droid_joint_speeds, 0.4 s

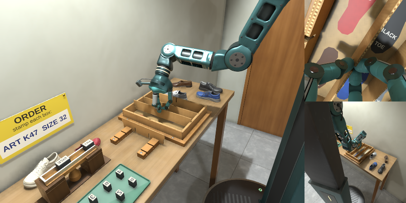R joints 14 13 82 41 -88 100, 476 -19 884, 2 2 -100, -39 -92 -3, 0, tips 0 -11 152, 6 4 151, -6 4 152. Torso joints 813. Base. Camera 312 728 1356, 23 -84 -49, -97 -23 -6

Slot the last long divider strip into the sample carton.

[0.00, 0.00, -0.14, 0.01, 0.10, -0.09, 1.00, -0.003, 0.000, -0.002, 0.000, 0.003, 0.000, -0.003, 0.000, 0.000, 0.000, 0.000, 0.000, 0.000]
